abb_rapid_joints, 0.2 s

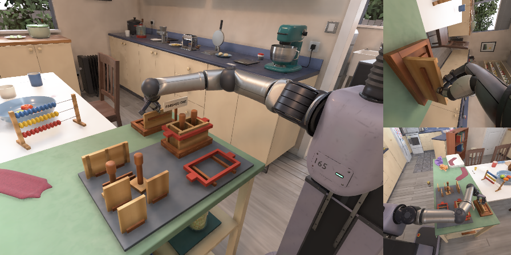R joints 116 94 58 77 -140 -90 53, 288 -673 101, -53 -16 -83, 21 -98 5, 8, tips 13 26 105, 17 47 106, 3 46 106, -11 47 102. Torso joints 745. Base. Camera 601 182 514, -44 -76 -48, -88 48 5
MoveAbsJ [115.5,93.7,57.7,76.5,-140.3,-90.0,53.5], vmax, fine, tool0;
g_MoveTo 7.7;
Set_thumb [12.7,26.2,104.7];
Set_index [17.4,47.2,106.1];
Set_middle [3.4,45.8,105.6];
Set_ring [-10.6,47.0,102.0];
Set_torso [745.0];
Set_base [0.0,0.0,0.0];

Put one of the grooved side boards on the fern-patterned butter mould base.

MoveAbsJ [115.6,93.9,57.7,76.6,-140.3,-90.1,53.4], vmax, fine, tool0;
g_MoveTo 4.3;
Set_thumb [13.0,27.2,104.2];
Set_index [17.4,45.7,105.6];
Set_middle [3.4,45.0,105.5];
Set_ring [-10.6,46.9,102.0];
